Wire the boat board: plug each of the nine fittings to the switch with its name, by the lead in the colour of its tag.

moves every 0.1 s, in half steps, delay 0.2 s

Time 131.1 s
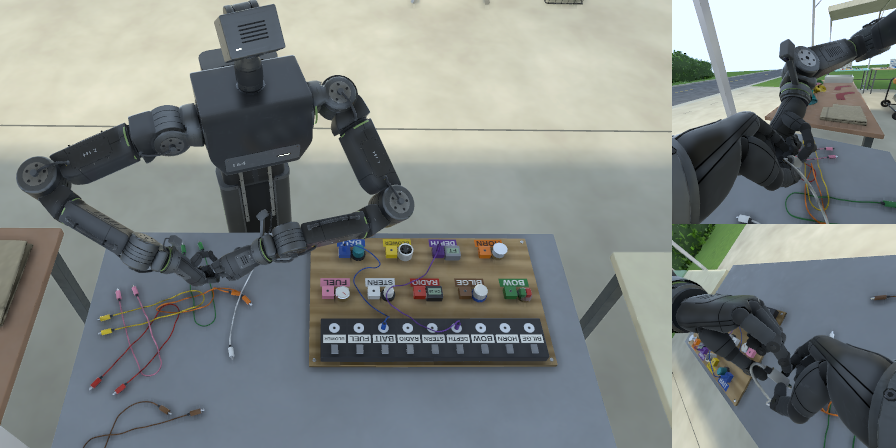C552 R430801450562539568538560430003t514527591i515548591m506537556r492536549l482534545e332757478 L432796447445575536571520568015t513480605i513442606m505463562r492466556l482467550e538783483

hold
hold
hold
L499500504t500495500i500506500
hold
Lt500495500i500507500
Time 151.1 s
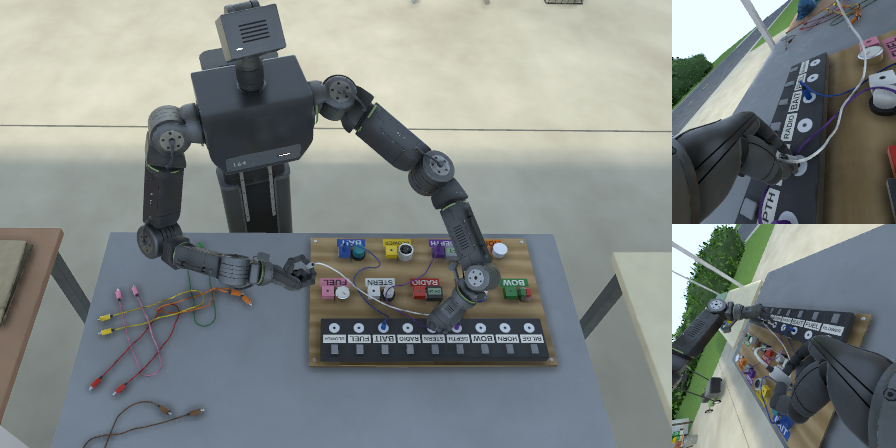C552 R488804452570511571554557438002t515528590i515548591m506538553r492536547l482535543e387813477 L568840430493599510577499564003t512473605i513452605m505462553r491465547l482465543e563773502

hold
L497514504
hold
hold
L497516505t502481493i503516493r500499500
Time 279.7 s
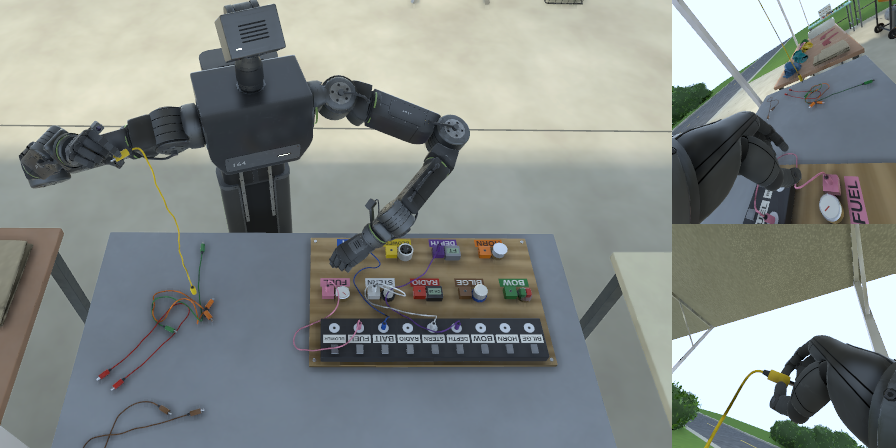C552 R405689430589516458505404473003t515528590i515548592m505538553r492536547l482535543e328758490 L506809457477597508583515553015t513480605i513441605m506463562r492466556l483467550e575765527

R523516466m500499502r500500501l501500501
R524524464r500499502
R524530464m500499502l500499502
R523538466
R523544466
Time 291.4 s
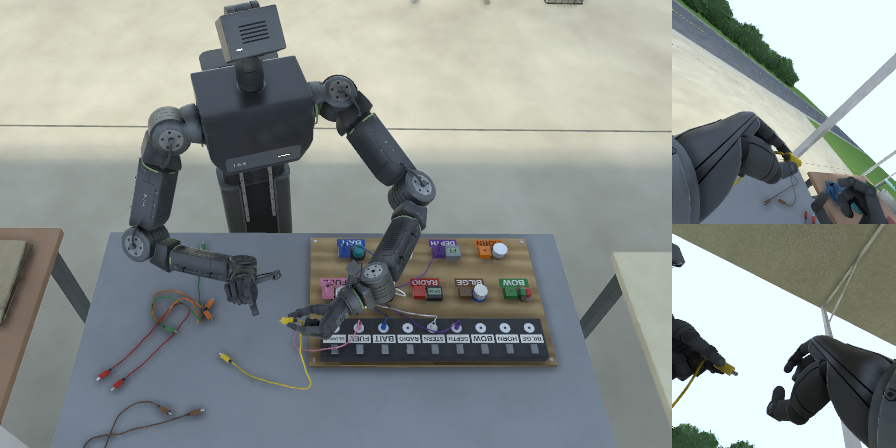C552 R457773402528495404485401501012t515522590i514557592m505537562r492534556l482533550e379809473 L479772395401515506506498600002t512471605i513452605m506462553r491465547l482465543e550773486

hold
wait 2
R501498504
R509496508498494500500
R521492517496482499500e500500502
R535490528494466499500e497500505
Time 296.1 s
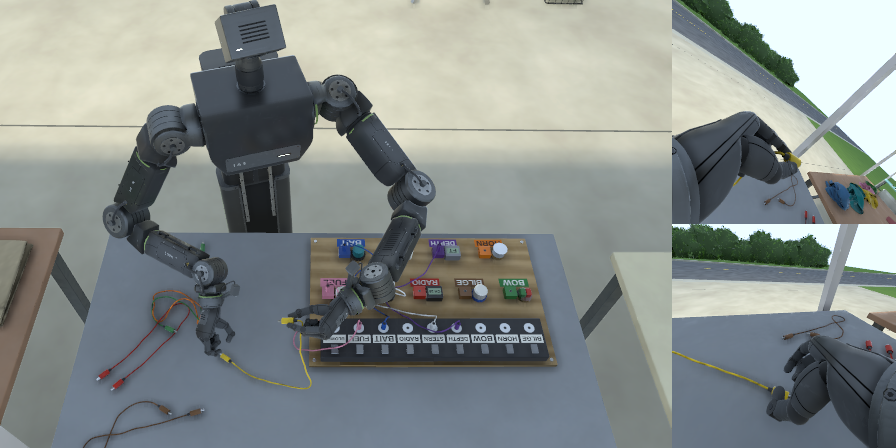C552 R433845413547582467444500417012t515522590i514557592m505537562r492534556l482533550e363808491 L479772395401515506506498600002t512471605i513452605m506462553r491465547l482465543e549773486

R496540497
R498532500
R500524502
R500520502
R500514502
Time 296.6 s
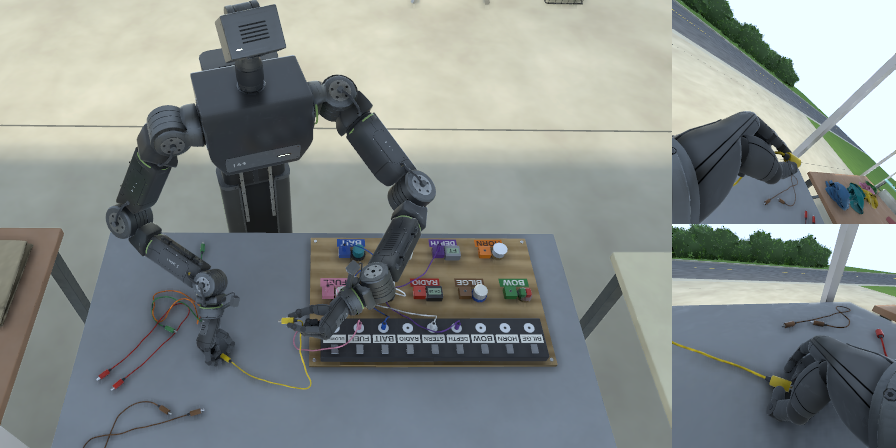C552 R432855411547582467444500417012t515522590i514557592m505537562r492534556l482533550e365809492 L479772395401515506506498600002t512471605i513452605m506462553r491465547l482465543e549773486

R500510502
hold
hold
hold
hold
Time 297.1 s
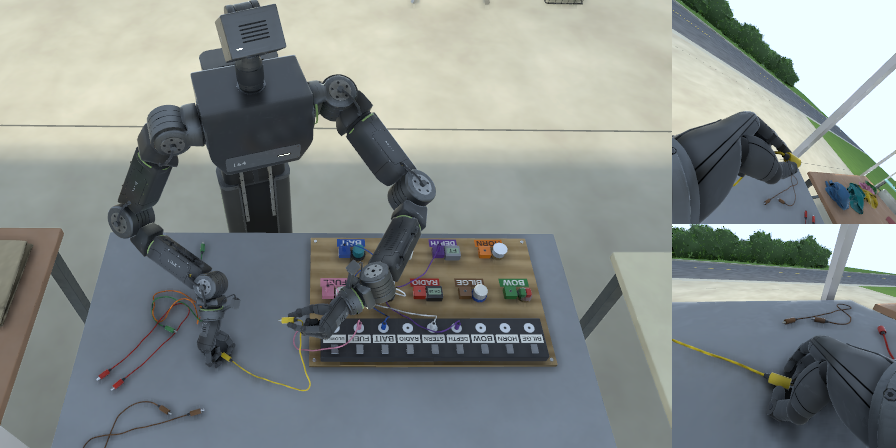C552 R432857411547582467444499417012t515522590i514557591m505537562r492534556l482533550e366810492 L480771395401515506506498600002t512471605i513452605m506462553r491465547l482465543e549773486

Rr499500500l501499500
Rt499499500
R502500500t499499501
R502496502
R501494504
R499496506
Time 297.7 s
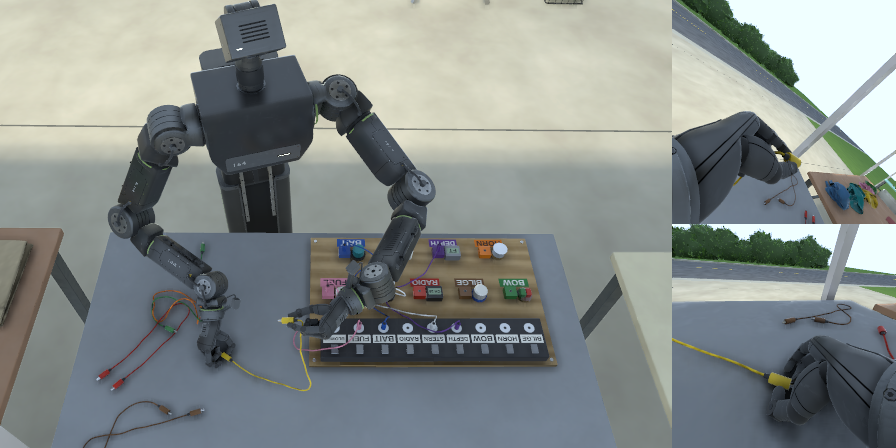C552 R432857411547582467444499417013t515522590i514557591m505537562r491534556l483532550e366810492 L479772395401515506506498600002t512471605i513452605m506462553r491465547l482465543e549773485

R497500505r501500500
R497504504l500501500
hold
hold
hold
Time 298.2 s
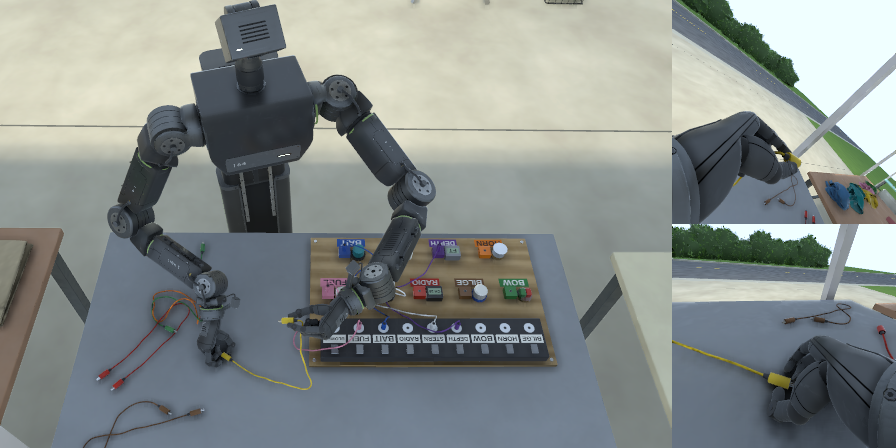C552 R432857412547582467444500417013t514521591i514557592m505537562r492534556l483532550e366810492 L480771395401515506506498600002t512471605i513452605m506462553r491465547l482465543e549773486

Rt499500500r499500500
Rt500503500i500497500
Rt500505500i501495500
hold
Ri501495500
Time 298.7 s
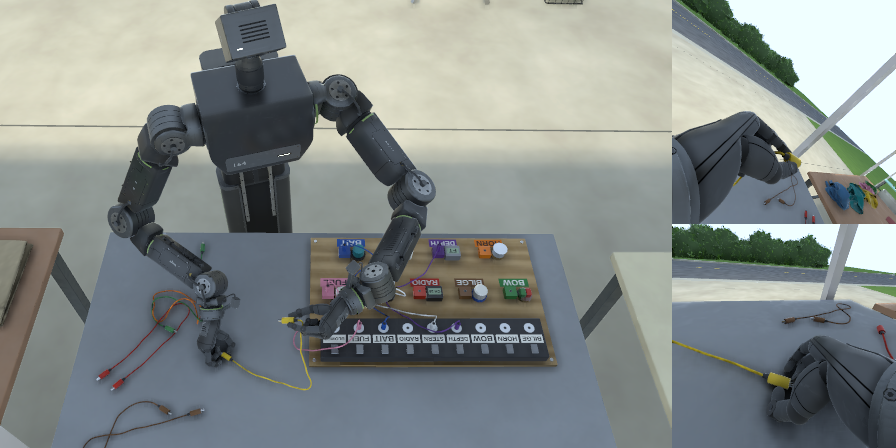C552 R432857412547582467444500417013t515521591i514557592m505537562r491534556l482533550e366810492 L480771395401515506506498600002t512471605i513452605m506462553r491465547l482465543e549773485

Ri500495500
Rt499502500i500495500
Rt499502500i500495500
Rt499499499i500499499
Rt500502498i501497498m500500499r500500499l500500499
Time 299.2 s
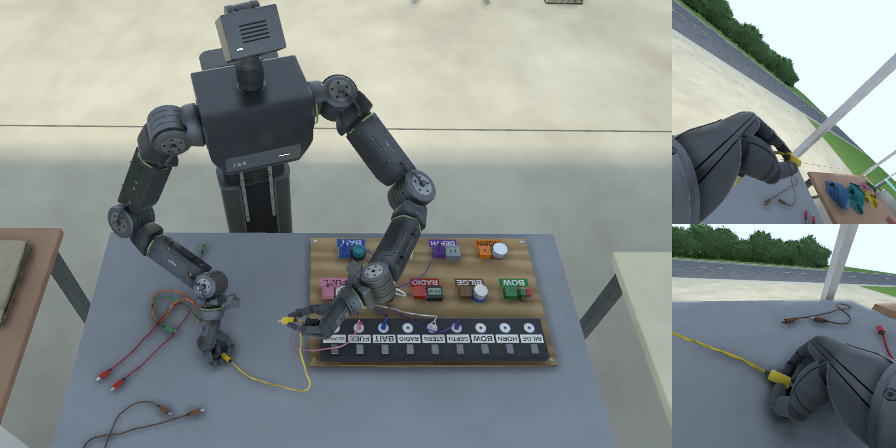C552 R432857412547582467444500417005t515526591i515550592m505537562r491534556l482533550e366810492 L480771395401515506506498600002t512471605i513452605m506462553r491465547l482465543e549773485

Rt500505497i501495497m500500497r500500497l500500498
R500500502t500506497i501495497 L499500504
R502488502498500500500t501507498i501494498m500500497l501500498 L504502511495504497500
R504472503m500500497r500500498l501500498 L512506521486508489500
R505440503t501505499i501495498r500500498e488490487 L523518537472520478500e511506515
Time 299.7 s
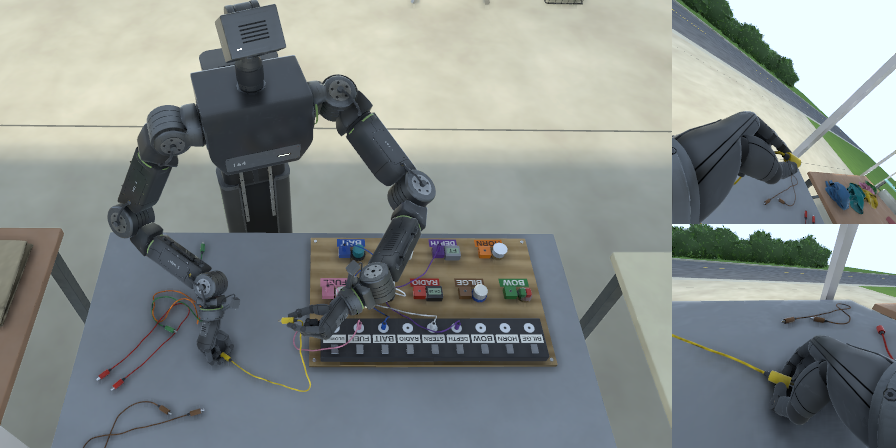C552 R432857412547582467444499417003t515527589i516548591m506537560r491534554l482533548e366810492 L479772395401515506506498600002t512471605i513452605m506462553r491465547l482465543e549773485

R511408508500498498500t500503499i500497498m500500497r500500498l500500498e481484482 L530532551458530467500e515508517
R521378519504490482500t500502499r500500498l500500498e464472478 L538546561450540457500
R532358531509478465500r500501498e447460479 L541558566445546452500
R545352546515466446500t501503499i501496498m500500499l500501499e435448480 L543564568443552449500
R555358559521460431500t501505498m500501499r500501499l500501499e430440481 L543572568446554448500
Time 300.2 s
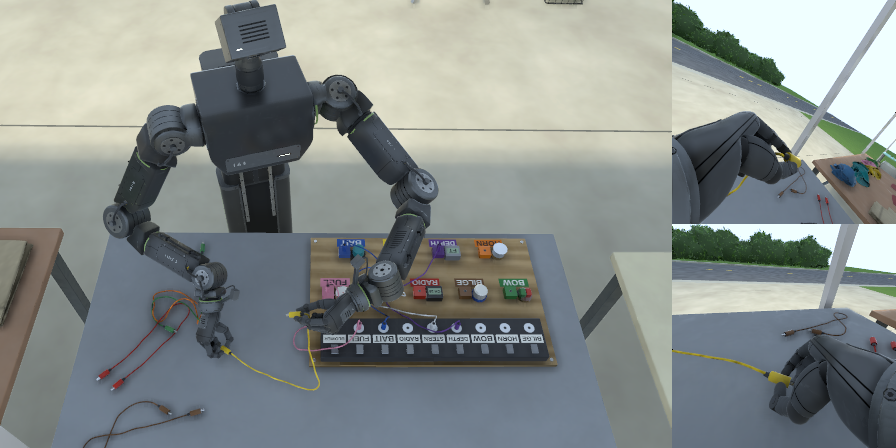C552 R433845413549581468444501417003t515527590i515548592m506537556r491533551l482533546e363808490 L484777402406532514520514597002t512471605i513452605m506462553r491465547l482465543e552774489

R564372567527458422500i501495498m500501498r500501498 L541578568448556446500
R569386570533456419500t501506498i501494497l500501499 L539582567451556443500
R573402572542456419500t501506498m500500498l500501499 L537588565451556441500
R575414571549456422500r500501499 L535596565454556439500
R573426569552458427500t500507498i501493497r500501499l500500499 L532604562454556437500
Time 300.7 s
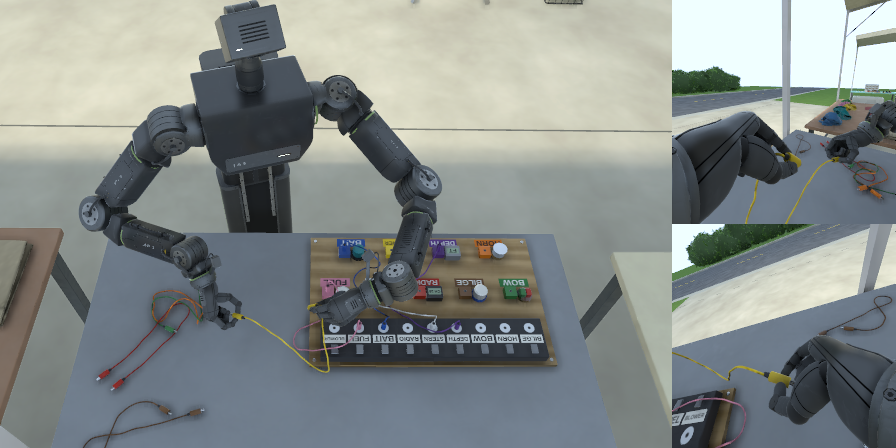C552 R445818424583555494473532409003t515527590i516548591m506538554r492535549l482534544e351798487 L492792415432569525559532574002t512471605i513452605m506462553r491465547l482465543e555775492

R571438562552458435500 L531614558456554436500
R566448555550460445500 L524622550460548438500e509502514
R560458545546462455500 L520624541463542443500
R552466535538466463500 L514608530472530457500
R543474527530472472500 L508584518481520472500
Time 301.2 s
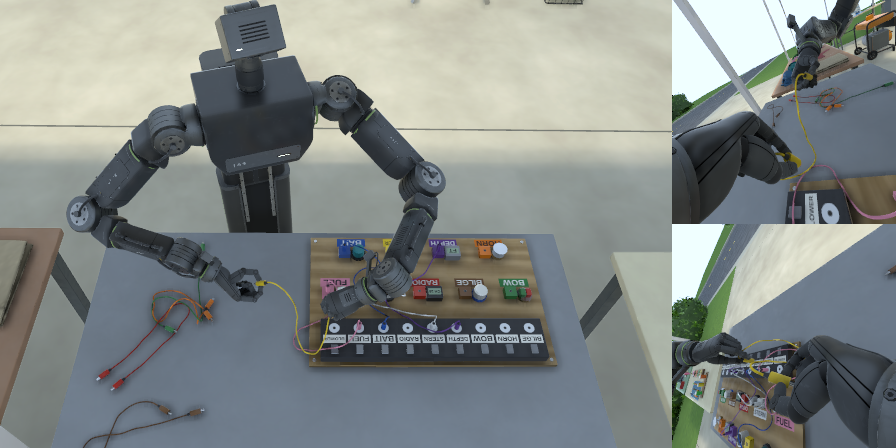C552 R460803439594508532520563425003t515527590i515547592m506538553r492536547l481535543e348792480 L500814426476596516591516538002t512471605i513452605m506462553r491465547l482465543e557775495

R531480519520480482500 L504556511
R522486513t501506498i501494497 L501532506
Rt502504499i501496498 L499516504
Rt501503499m500500501r500500501l501500501
Ri501497498m500500502l501499502
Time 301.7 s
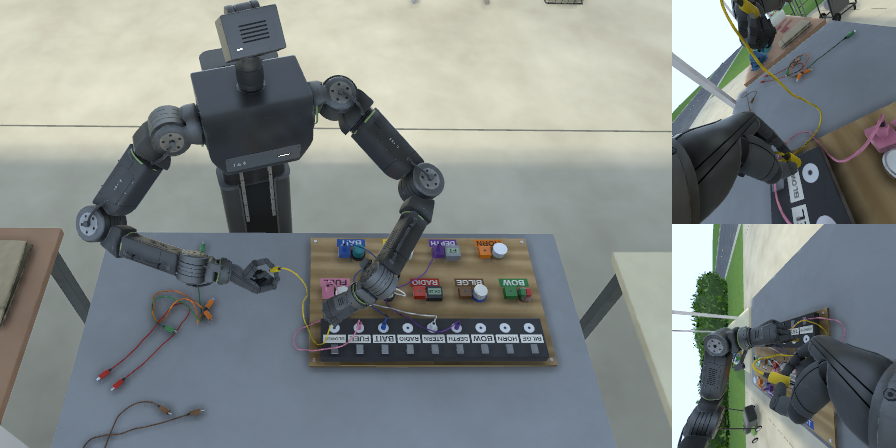C552 R468797444587484547543571444003t515527591i515547592m506538553r492536547l481535543e354795476 L502831429497600506597501524002t512471605i513452605m506462553r491465547l482465543e557778497

Rm500500503r500499502
hold
hold
L504506501498500502500
L506516501497500504500
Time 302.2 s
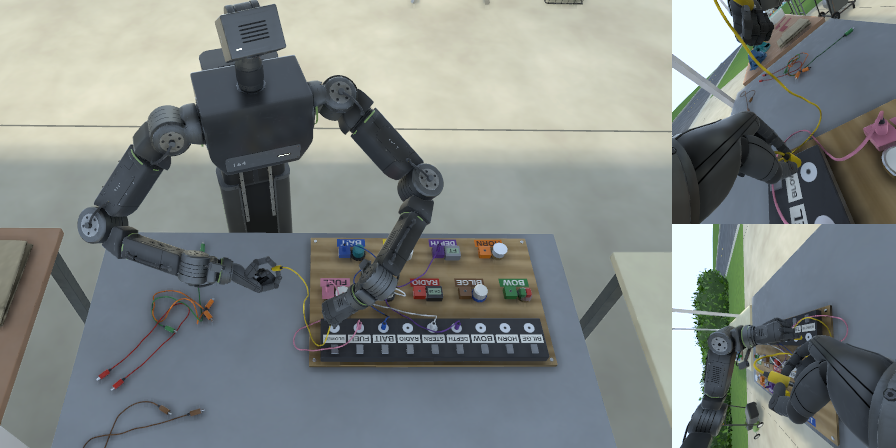C552 R468797444586483548544571445004t515526591i516548592m506538555r492535549l482534545e355796475 L502832429498600505597501523002t512471605i513452605m506462553r491465547l482465543e557778497

L508524502
L506528501499500504500
L504526501
L502524502
L500520502
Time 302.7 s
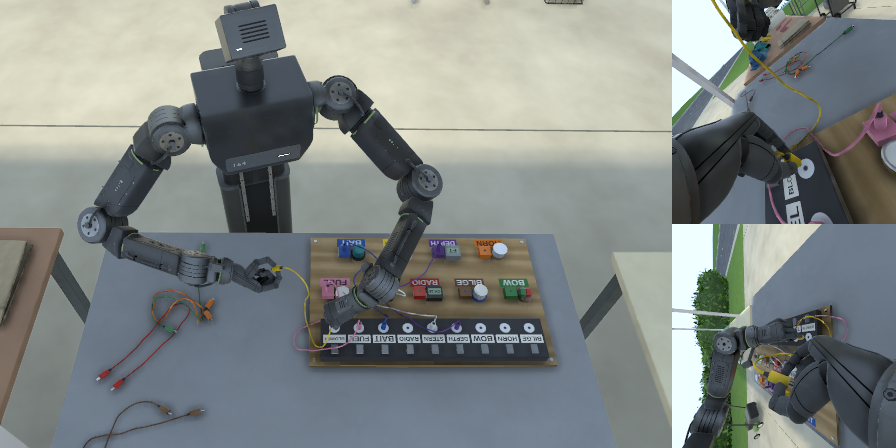C552 R468797444586483548544571445004t515526591i516548592m506538556r492535549l482534545e355796475 L503835429496600504597503523002t512471605i513452605m506462553r491465547l482465543e556780497

L500518502
L500514502
L500512502
L500510502
hold
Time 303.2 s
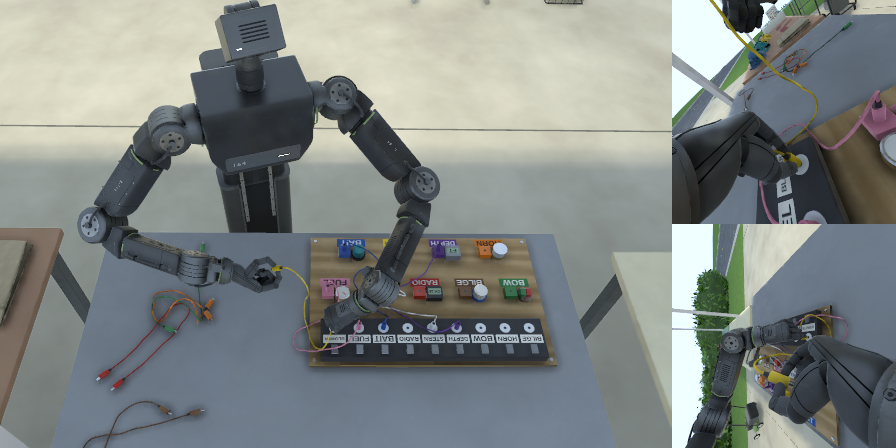C552 R468797444586483548544571445004t515526591i516548592m506538556r492535549l482534545e355796475 L503839429495600504597503523002t512471605i513452605m506462553r491465547l482465543e555782498

hold
hold
hold
hold
hold
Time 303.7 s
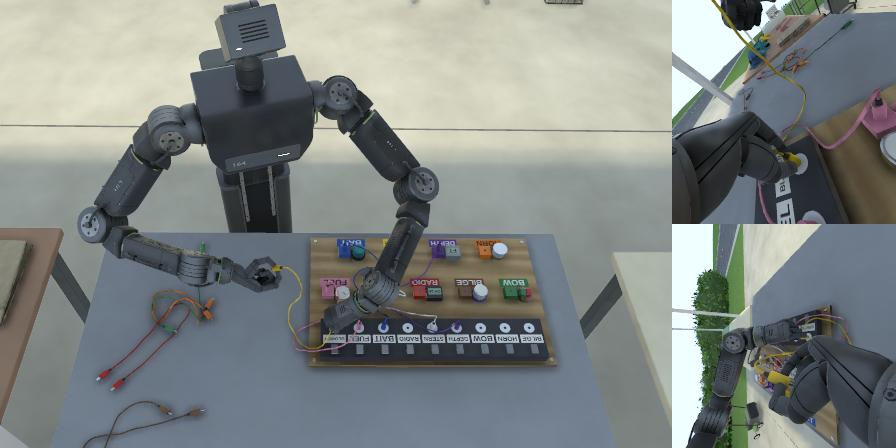C552 R468797445586483548544571445004t515526591i516548592m506538556r492535549l482534545e355796475 L503840429495600504597504523002t512471604i513452605m506462553r491465547l482465543e555782497

hold
hold
L499508504
L499512504
L500516502
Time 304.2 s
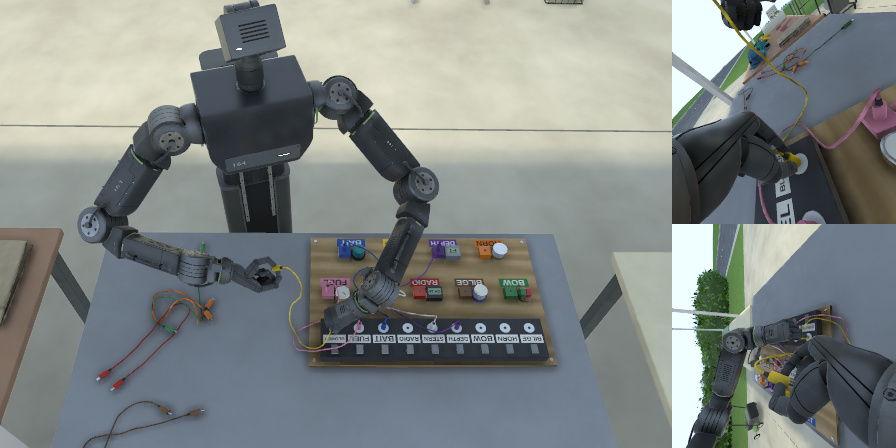C552 R468797445586483548544571445004t515526591i516548592m506538556r492535549l482534545e355796475 L503840429495600504597504523002t512471604i513452605m506462553r491465547l482465543e555782497

L502516502
L502516502
hold
hold
hold
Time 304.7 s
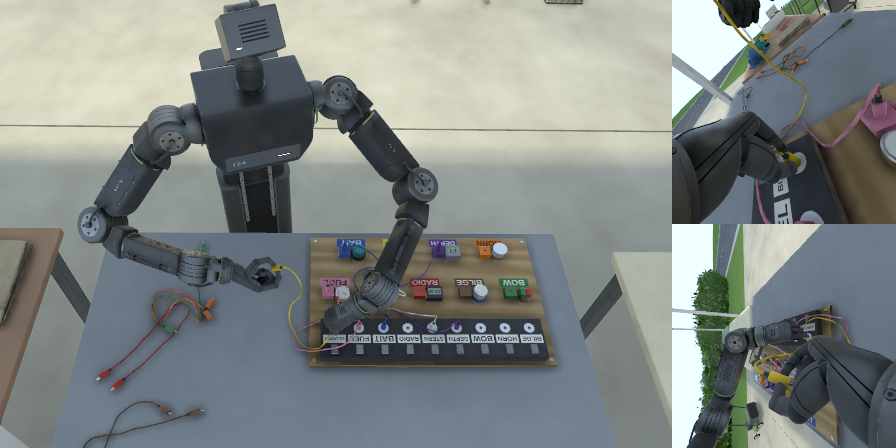C552 R468797445586483548544571445004t515526591i516548592m506538556r492535549l482534545e355796475 L503841429495600504597504523002t512471604i513452605m506462553r491465547l482465543e554783497

L501512504
L499514504t502485495i503514495r500499500
hold
hold
hold
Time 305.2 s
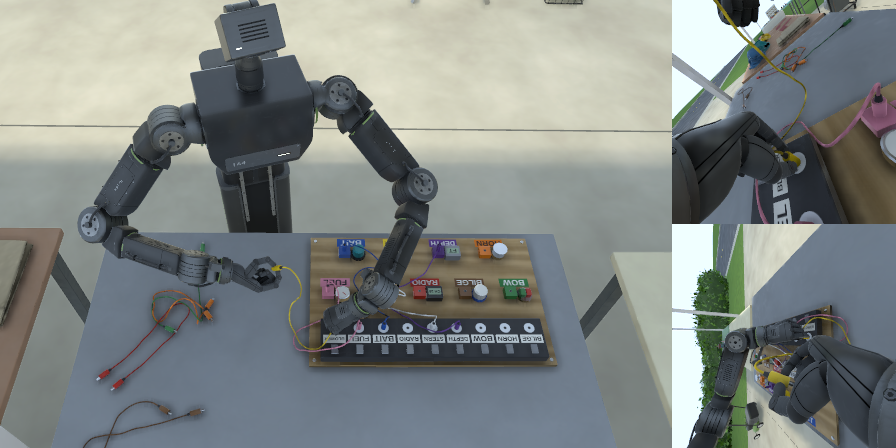C552 R468797445586483548544571445004t515526591i516548592m506538556r492535549l482534545e355796475 L503841429495600504597504523002t512471604i514452606m506462553r491465547l482465543e554783497

hold
L501502504
L501494504
L501492504
Lt501486496i500513495
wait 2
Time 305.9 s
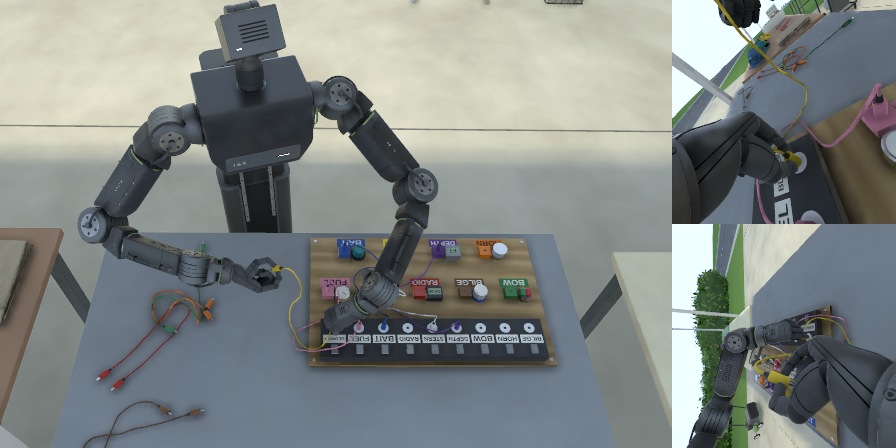C552 R468797444586483548544571445004t515526591i516548592m506538556r492535549l482534545e355796475 L503841429495600504597503523002t513471604i515451606m506462553r491464547l482465543e554783497

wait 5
L502496502
hold
hold
Lt501493498i501507498
Lt500501500i500501500
L500496502i500499500
L500496502t500502500i500499500
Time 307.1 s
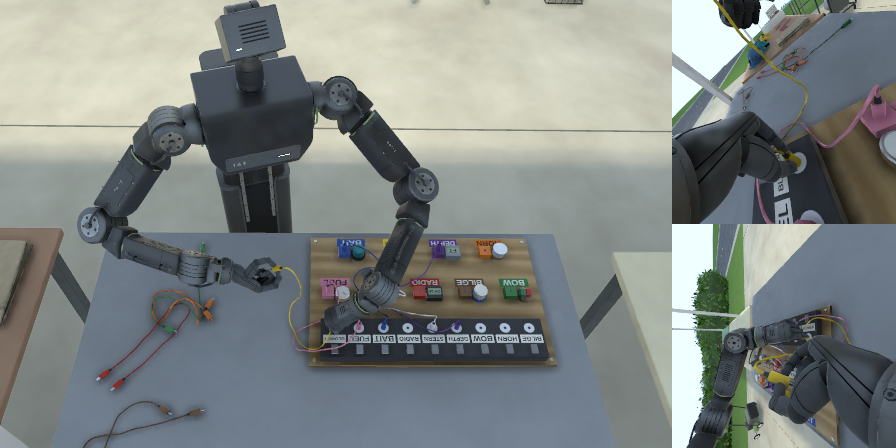C552 R468797444586483548544571445004t515526591i516548592m506538556r492535549l482534545e355796475 L503841429495600504597503523002t512471605i513450606m506462553r491464547l482465543e554783498

Lt500502500i500499499
Lt500503500i500498500
Lt500507500i499492499m500502503r500500501l500500502
Lt501507500m500501503r500502505l500501503
Li500495499m500501506l500502505
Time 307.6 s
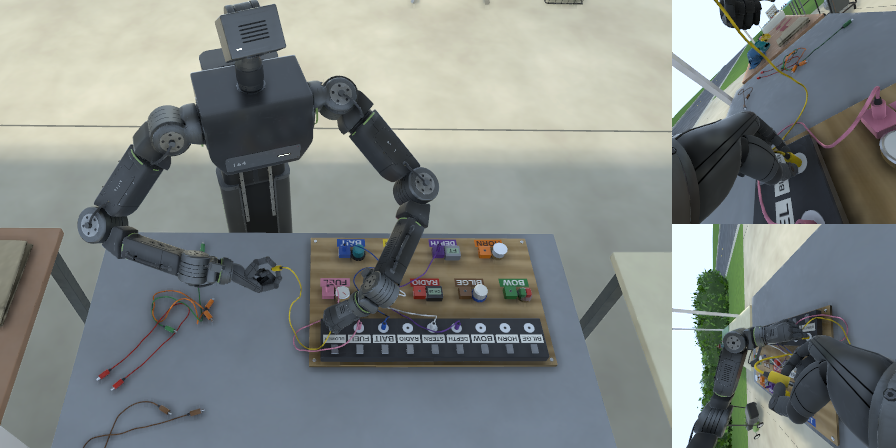C552 R468797444586483548544571445004t515526591i516548592m506538556r492535549l482534545e355796475 L503840429495600504597503523007t512474605i513447606m506462553r491464547l482465543e554782498

Lm500500503r500501503
Lm500500505r500500502l500500502
Lm499500504r500500502l501500501
L500492502l501500501
L500480502r500500502
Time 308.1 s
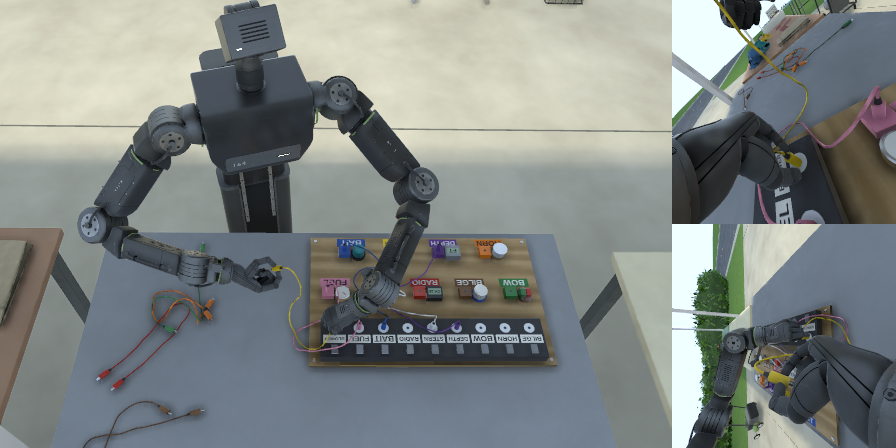C552 R468797444586483548544571445004t515526591i516548592m506538556r492535549l482534545e355796475 L503840429495600504597503523015t512480605i513441605m506463559r492466552l481467548e554782498

L497458504m500500501r500500502l500500501e513478497
L495428505l500500501
L489396506505492507500l500500501
L481368510514478519500
L470350514526462534500
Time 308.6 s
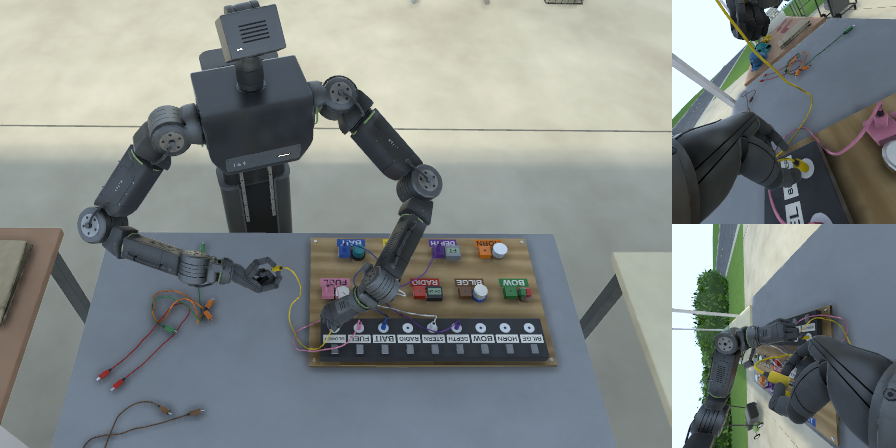C552 R468797444586483548544571445004t515526591i516548592m506538556r492535549l482534545e355796475 L503833429495600504597503524016t512480605i513441605m505464562r492466555l482467549e556780497

L461344518536450544500e530466514
L450350522545444550500
L441360526548442555500
L430378530550446555500
L421398535550452555500
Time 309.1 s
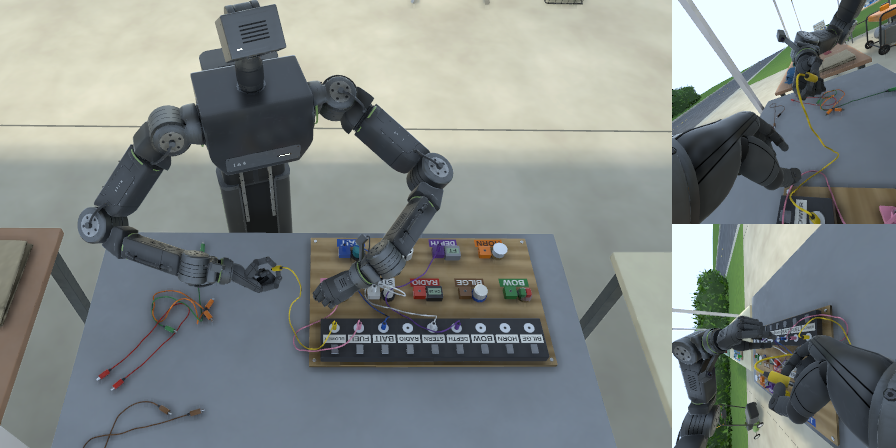C552 R468797444586483548544571445004t515526591i516548592m506538556r492535549l482534545e355796475 L495805432469593518584518552016t512480605i513441605m505464562r492466555l482467550e562773500

L419428534545462550500
L426460531534472542500
L441486526522484529500
L461500518513492517500
L479504512
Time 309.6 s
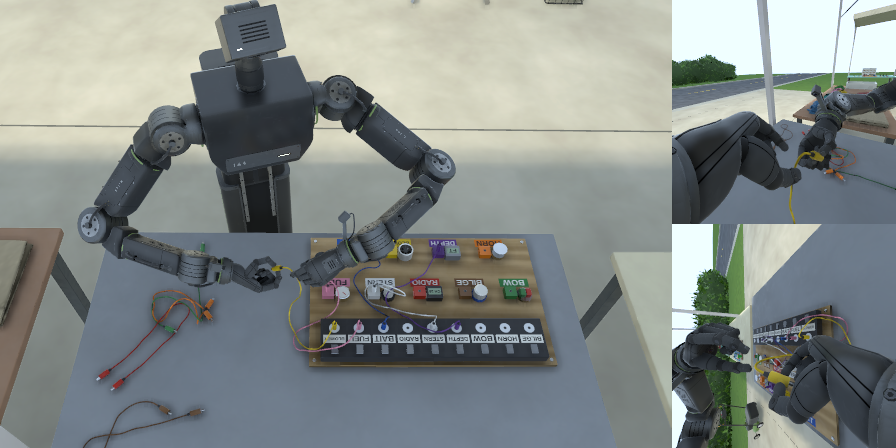C552 R468797444586483548544571445004t515526591i516548592m506538556r492535549l482534545e355796475 L479788438435571528558523578016t512480605i513441605m505464562r492466555l482467550e564773504

hold
hold
hold
hold
hold
hold
